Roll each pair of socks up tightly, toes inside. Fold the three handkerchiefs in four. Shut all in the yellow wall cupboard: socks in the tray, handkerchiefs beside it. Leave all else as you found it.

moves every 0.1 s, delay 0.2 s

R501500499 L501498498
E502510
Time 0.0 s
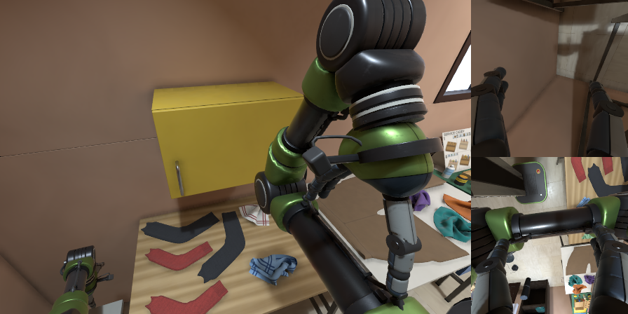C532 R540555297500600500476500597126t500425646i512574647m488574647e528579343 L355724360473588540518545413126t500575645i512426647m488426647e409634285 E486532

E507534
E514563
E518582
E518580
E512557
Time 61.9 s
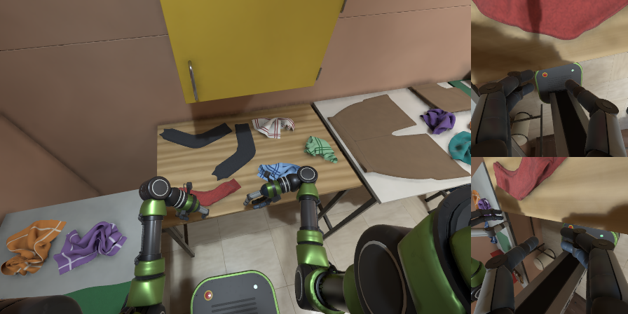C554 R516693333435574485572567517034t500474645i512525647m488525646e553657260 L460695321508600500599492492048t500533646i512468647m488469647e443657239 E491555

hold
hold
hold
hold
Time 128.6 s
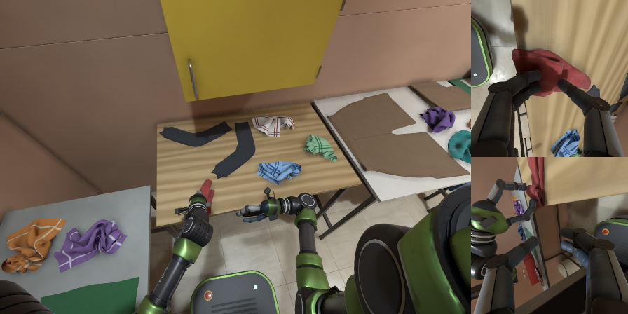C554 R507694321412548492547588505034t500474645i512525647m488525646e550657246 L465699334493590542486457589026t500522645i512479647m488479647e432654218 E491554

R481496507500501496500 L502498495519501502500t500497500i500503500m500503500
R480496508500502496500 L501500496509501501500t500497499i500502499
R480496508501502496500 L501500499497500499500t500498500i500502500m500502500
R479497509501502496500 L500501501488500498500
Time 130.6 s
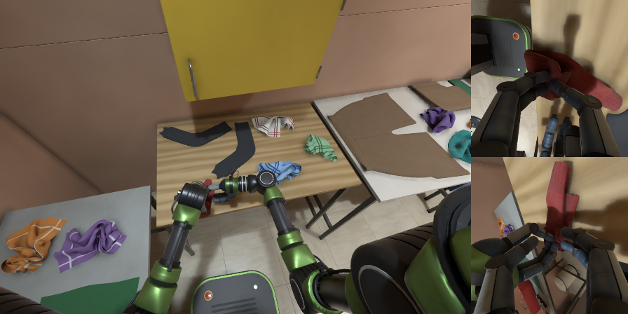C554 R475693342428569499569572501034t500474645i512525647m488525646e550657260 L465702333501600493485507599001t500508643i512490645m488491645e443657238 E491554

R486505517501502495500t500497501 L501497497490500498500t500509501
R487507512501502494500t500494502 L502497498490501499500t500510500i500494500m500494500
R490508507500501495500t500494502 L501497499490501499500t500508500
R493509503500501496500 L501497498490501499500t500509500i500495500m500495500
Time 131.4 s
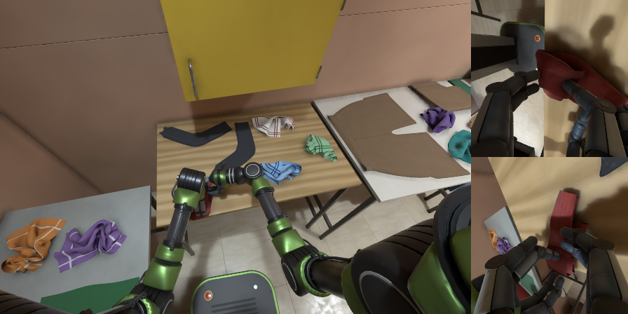C554 R467697351435576501576565499037t500472646i512525647m488525646e546656270 L465700331504595469486531594038t500531646i512476647m488476646e445657249 E491554

Rt500502499 L500499495504500501500t500505499i500495500m500495500
L500499495505500501500t500503500
Rt500502499 L501499495505500501500t500504500i500495500m500495500
Rt500502500 L501499494505500501500
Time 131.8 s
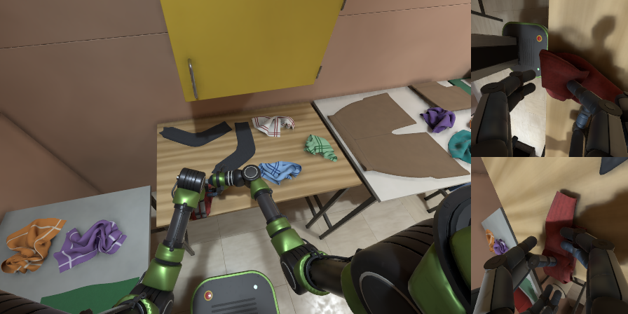C554 R466701351435576501576565498036t500472646i512525647m488525646e546656270 L465700330504595470486531594050t500537645i512470647m488470646e445657247 E491554

L501500494505500501500t500502501
L501502495510500501500t500500501
Ri500501500 L501504496515500502500t500497501
L500506496520500503500t500496500
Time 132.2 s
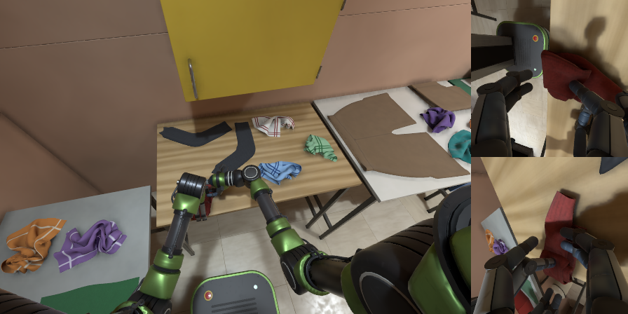C554 R466702351436576502576565499034t500474645i512525647m488525646e546656271 L465700329503597475485525596058t500540645i512466647m488466646e444657243 E491554

L500506496522500504500t500496500
L500506496522500504500
L501506497521501503500t500498500
L501505498515501502500
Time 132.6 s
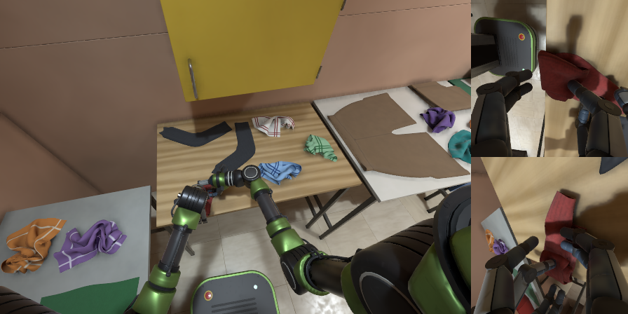C554 R466702351435576502576565499034t500474645i512525646m488525646e546656270 L465702328500600494485506599055t500537646i512465647m488465646e441657233 E491554

hold
L500500499
Ri500502500
hold
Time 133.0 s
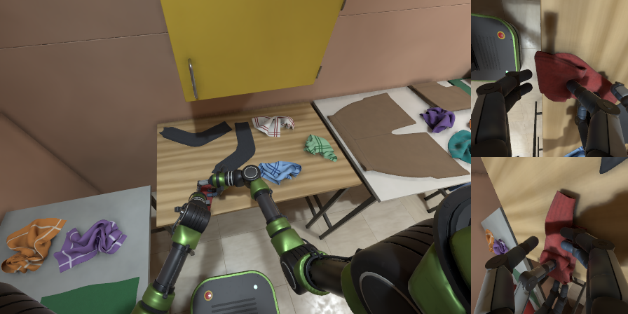C554 R466702351436576502576565499034t500474645i512525646m488525646e546656271 L465703328497599513485487598053t500536646i512465647m488465646e437656224 E491554

hold
R500500499i500501501 L500499499501500500500
R500501499 L499498500502500500500t500503500i500497500m500497500
R500502499 L499498501
L499498502502500500500t500504500i500496500m500496500
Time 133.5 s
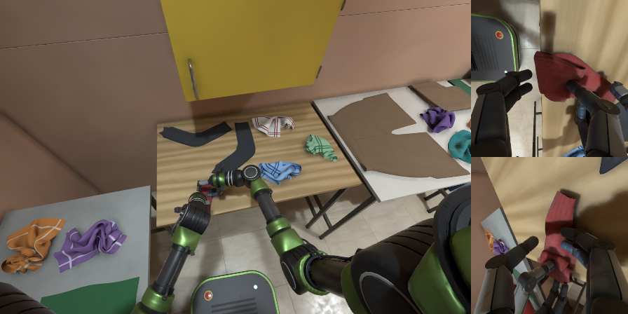C554 R466702351436576502576565499034t500474645i512525647m488525646e546656271 L465703328497599514485486598053t500536646i512465647m488465646e437656223 E491554

L499498503502500500500t500504500i500497500m500497500
R500501499 L500498503502500501500t500504500i500496500m500496500
L500498503502500501500t500504500i500496500m500496500
Ri500503501 L500498503t500504500i500496500m500496500
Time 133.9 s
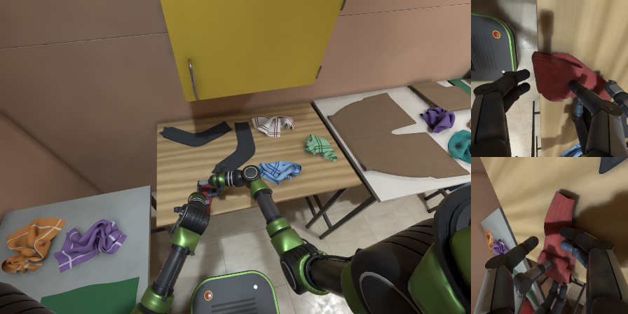C554 R466702351436576502576564499033t500474645i512524647m488525646e546656271 L465703329498599516485483598062t500540646i512461647m488461646e436656223 E491554

Rm500501501 L499499504500500500500i500496500m500496500
L499500504497500499500t500504500i500496500m500496500
L499501504495500499500
Ri500504500 L500501504493500499500
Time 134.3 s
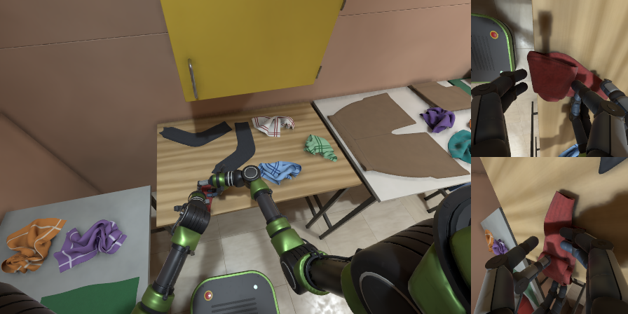C554 R466702351436576502576564499033t500474645i512524647m488524647e546656271 L465702330497598517486482597070t500544646i512457647m488457646e437656223 E491554

Rm500502500 L500501503493500499500
L500502502493500499500
Ri500504501 L500502502493500499500
Ri500505501 L500502501493500499500
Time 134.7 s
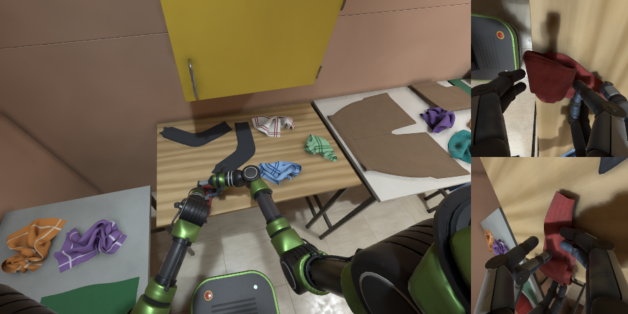C554 R466702351436576502576564499033t500474645i512524646m488524647e546656271 L465703332498599510485490598075t500546646i512455647m488455646e439657227 E491554

L500501501495500499500
hold
Ri500505502
hold
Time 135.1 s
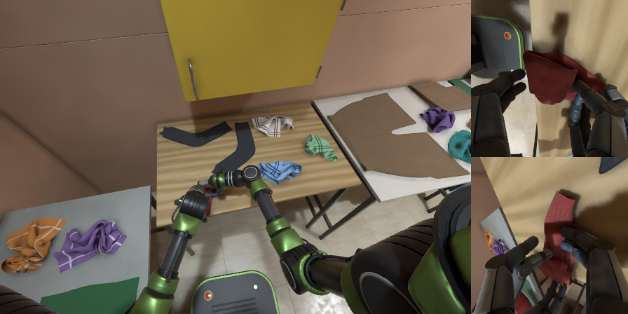C554 R466702351436576502576564499034t500474645i512525646m488525646e546656271 L465704332499600503485497599075t500547646i512455647m488455646e440657231 E491554

Rm500502501
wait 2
L500500498t500498500i500502500m500502500
L500500497t500494500i500504500m500505500
Rm500502500 L500500496t500499500i500501500m500501500
L501500496t500496500i500504500m500504500
L501500495t500491499i500507500m500507500
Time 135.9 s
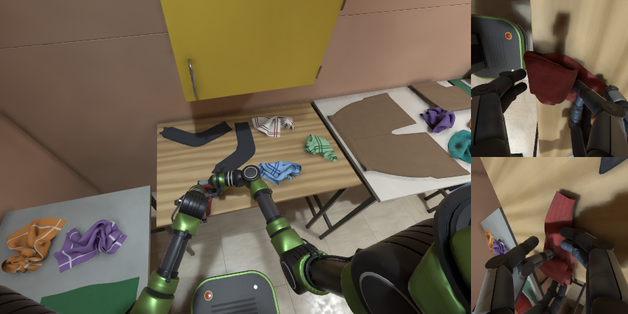C554 R466702351436576502576564499034t500474645i512525647m488525647e546656271 L465704332499600503485497599069t500543646i512457647m488457646e440657231 E491554

Ri500505501 L501500495501500500500t500488498i500510499m500510499
Lt500488498i500510499m500510499
Ri500506501 L500500496t500490499i500510499m500510499
L500499496t500491499i500509499m500509499
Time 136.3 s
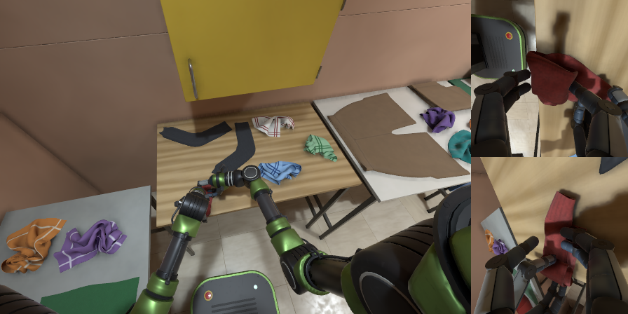C554 R466702351436576502576564499034t500474645i512525647m488525647e546656271 L465704330499600503485497599053t500534644i512464646m488465646e440657230 E491554

L501500496501500500500t500492499i500508499m500508499
L501499496t500495500i500506500m500506500
L501500496501500501500
L500499496t500500501
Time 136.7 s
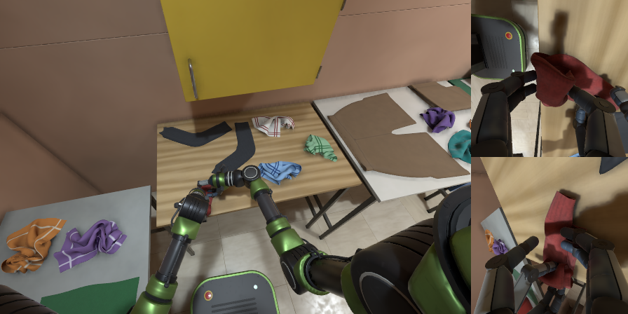C554 R466702351436576502576564499034t500474645i512525647m488525647e546656271 L465704329499600504485496599032t500524643i512474645m488475645e439657229 E491554

L501500496501500500500m500501501
L501500496501500500500t500502501i500500501m500499501
L501500496t500503501i500498501m500498501
L501499496501500500500t500498500i500502500m500501500
